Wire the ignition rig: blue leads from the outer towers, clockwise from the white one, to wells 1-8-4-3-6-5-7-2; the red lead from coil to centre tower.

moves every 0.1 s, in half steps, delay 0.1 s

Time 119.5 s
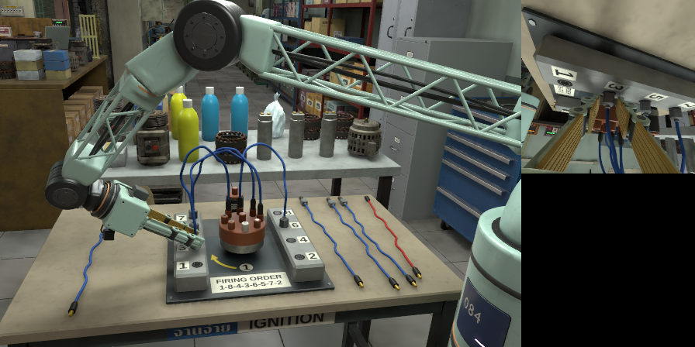C521 R458637499574557536457499590036e479506451

R460448475
R456426463500502500500
R483418455500508500500
R530424454500518500500
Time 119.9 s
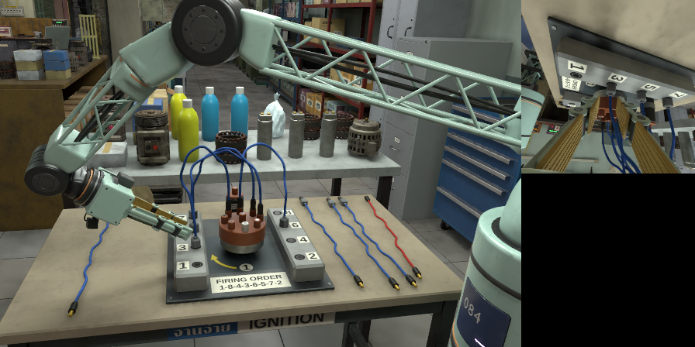C521 R450625493574558536457499590036e479504448

R573440460499526498500
R595456469499536498500
R604468474498542497500
R607472477498544497500
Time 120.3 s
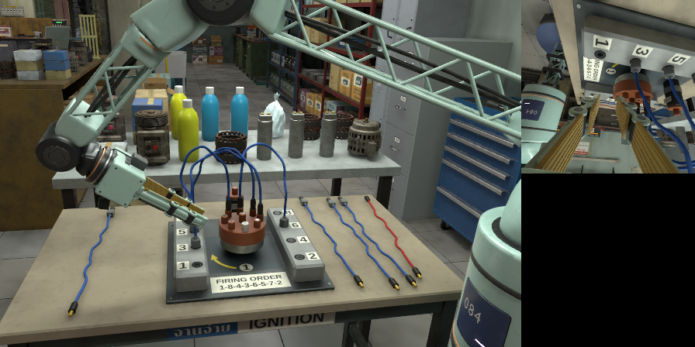C521 R465614485578558522475498597036e484487449

R608474479498544497489
R610474482496544498500
R613478488496544498500
R613480492497544500500
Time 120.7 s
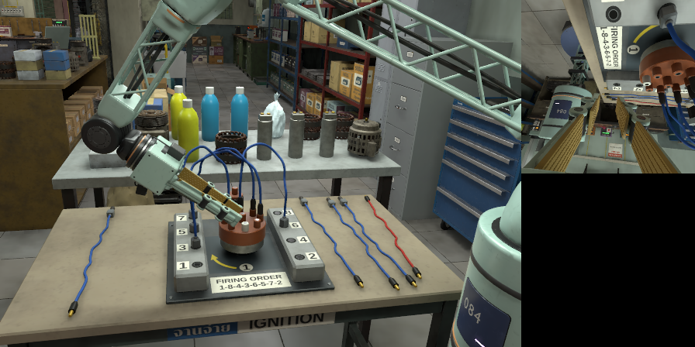C521 R488608481582558499503498600030e493473459

R613484495499544498500
R614486500499544498500
R616490503499542498500
R616490506497542500500
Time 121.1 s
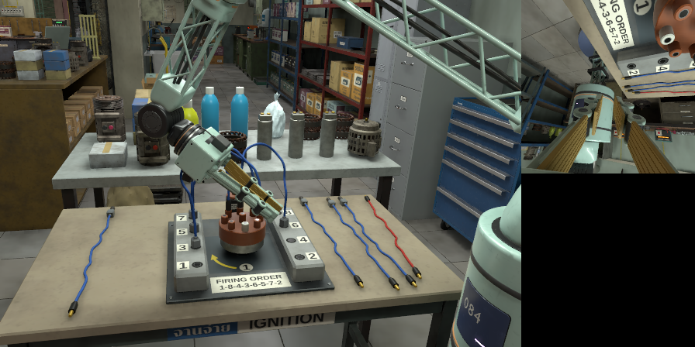C521 R511605481577558475532498595025e505460473

R615490504497540500500
R616490506499540498500
R616492506499540498500
R616498508499540498500
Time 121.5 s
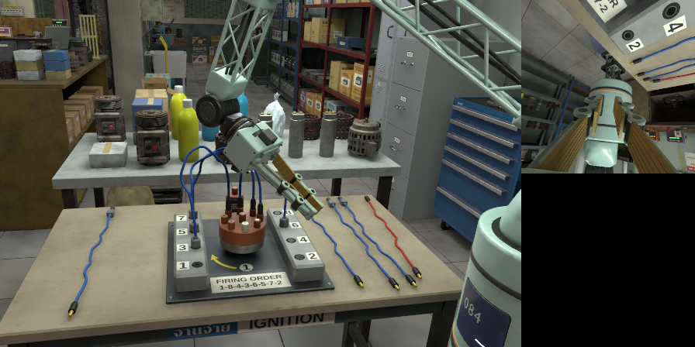C521 R535604481567558453557499582025e521450490

R614504512499538498500
R611512515500536500500
R604522520500534500500
R600530523500534497500
